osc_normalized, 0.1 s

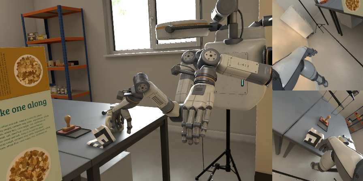R 419 -358 814, -2 0 -100, -9 -100 0, 50, tips 15 14 124, 21 79 125, 4 80 125, -12 80 122, -28 82 109. L 531 -16 890, 0 0 -100, -100 0 0, 96, tips 15 12 123, 21 -106 124, 4 -106 125, -13 -107 122, -28 -104 102. Camera 1153 202 1136, -82 -54 -17, -54 84 -7

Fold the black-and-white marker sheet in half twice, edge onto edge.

[0.005, -0.020, 0.007, -0.043, 0.011, 0.014, -0.33, -0.001, -0.076, 0.003, 0.000, 0.074, 0.000, 0.000, 0.075, 0.000, 0.000, 0.079, 0.000, -0.002, 0.064, -0.006, 0.000, 0.000, 0.000, 0.000, 0.000, 0.000, -1.00, 0.000, 0.000, 0.000, 0.000, 0.000, 0.000, 0.000, 0.000, 0.000, 0.000, 0.000, 0.000, 0.000, 0.000, 0.000]
